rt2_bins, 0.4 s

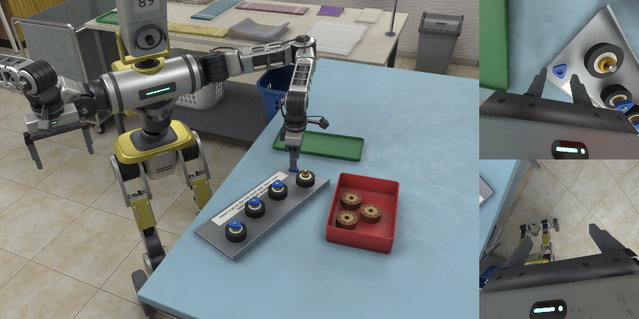R 345 -312 281, 0 0 -100, 0 -100 0, 110. L 378 329 51, 0 0 -100, 76 -66 0, 46. Base. Camera 1339 -310 891, -73 34 -59, 45 89 -5

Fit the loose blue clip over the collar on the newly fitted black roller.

0 128 128 128 128 128 128 0 128 128 108 128 128 128 149 128 128 128
